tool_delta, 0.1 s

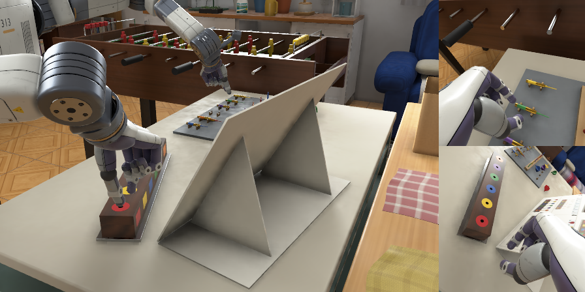R -144 313 555, 1 100 0, 30 0 95, 10, tips 15 29 124, 15 64 125, 6 43 74, -10 40 66, -22 39 60. L 23 380 1371, 41 91 11, 27 -1 -96, 11, tips 15 -29 124, 15 -65 126, 6 -43 74, -9 -40 66, -21 -39 59. Base. Camera 448, 0 40 92, 100 0 0

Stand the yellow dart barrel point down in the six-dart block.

R500500500500500500499t500500500i500500500m500500499r500500500l500500500 L508484508491505516501t500501500i500499500m500500500r500500500l500500499 B500500500
